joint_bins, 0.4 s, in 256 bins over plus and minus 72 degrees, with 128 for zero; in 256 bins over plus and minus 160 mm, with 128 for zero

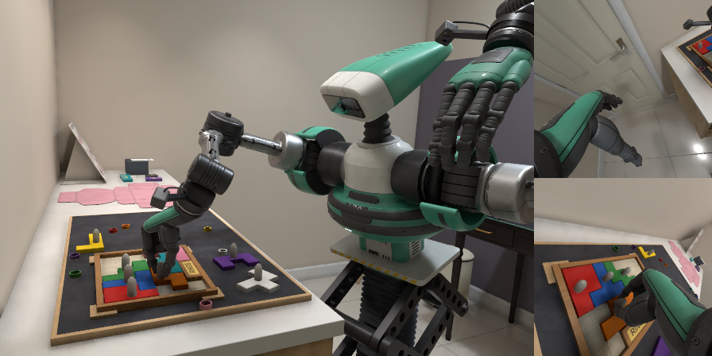R joints 120 16 -109 80 80 -104 127, 594 -108 49, -2 -3 -100, 35 -94 2, 3, tips 16 33 124, 17 58 125, 7 45 63, -10 43 56, -22 41 51. L joints 109 81 -40 116 94 -108 33, 401 348 308, 0 0 -100, -100 0 0, 96, tips 15 12 123, 21 -106 124, 4 -106 125, -13 -107 122, -28 -104 102. Torso joints 157. Base. Camera 902 573 348, -63 -76 -16, -77 63 4

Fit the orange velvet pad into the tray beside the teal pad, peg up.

129 129 129 129 128 127 128 23 126 116 131 127 139 132 128 128 128 128 128 128 128 128 128 128 128 128 128 128 128 128 255 128 128 128 128 128 128 128 128 128 128 128 128 128 128 128 128 128 128 128
